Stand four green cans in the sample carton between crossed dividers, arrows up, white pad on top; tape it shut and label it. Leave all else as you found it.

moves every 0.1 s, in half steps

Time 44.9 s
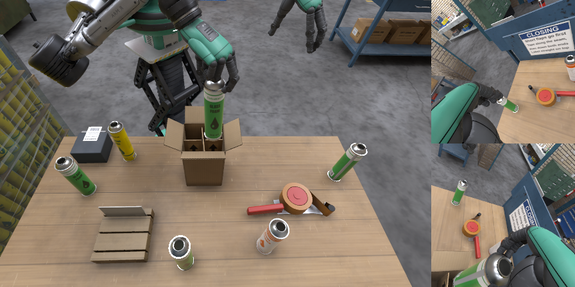C552 R503578356500600500587500451046t515514624i524575626m507576625r490543556l478542551e411575368 L552567387500600501427499568096t515512623i521394624m504394625r487393622l472396602e553559478

hold
hold
R507512502498498501500
R514528504
R511544502498500501500
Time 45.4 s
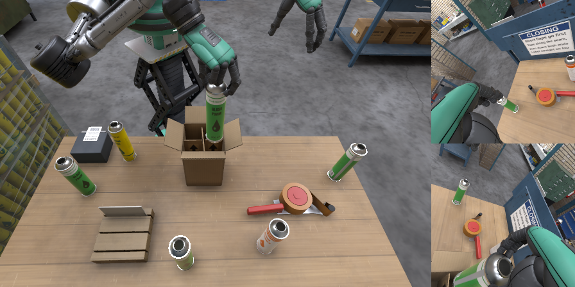C552 R505581357499600500588500452046t515514624i524575626m507576625r490543556l478542551e411576369 L552567387500600501427499568096t515512623i521394624m504394625r487393622l472396602e553559478

R504550501e480510505
R500542500
R498530501
R498520501
R499518498
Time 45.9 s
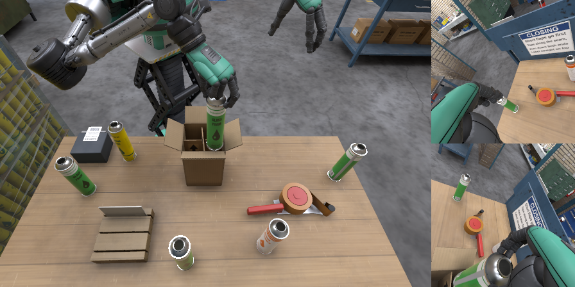C552 R505590357499600499587500452046t515514624i524575626m507576625r490543556l478542551e407578369 L552567387500600501427499568096t515512623i521394624m504394625r487393622l472396602e553559478

R501516497
R501518497
R500518500
R498518501
R498510501
